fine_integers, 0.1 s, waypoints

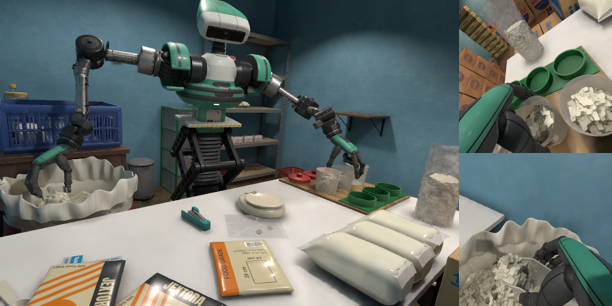R 346 -638 779, 39 8 -92, 25 -97 1, 51, tips 16 11 125, 20 77 126, 4 77 126, -13 76 122, -27 74 110. L 567 284 819, -1 0 -100, -93 -36 1, 94, tips 15 8 124, 24 -102 125, 6 -101 125, -10 -39 64, -21 -39 59. Base. Camera 1207 -572 1083, -85 49 -22, 48 87 7
34628,-63846,77888,-30179,-3831,-6225,5087,1642,1102,12459,1997,7726,12560,390,7652,12562,-1340,7552,12159,-2731,7372,10953,56730,28401,81870,25816,-17792,-40,9447,1510,812,12417,2397,-10173,12517,649,-10097,12499,-973,-3922,6424,-2142,-3924,5854,0,0,0

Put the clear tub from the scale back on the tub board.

34648,-63772,77998,-30216,-3855,-6174,3691,1889,6805,10161,2031,4559,11628,409,5724,11975,-1261,7007,12049,-2690,7148,10951,56745,28398,82795,25815,-17792,-36,9547,1510,1212,12317,2397,-10474,12466,649,-10597,12499,-981,-3927,6457,-2142,-3908,5987,5,6,3
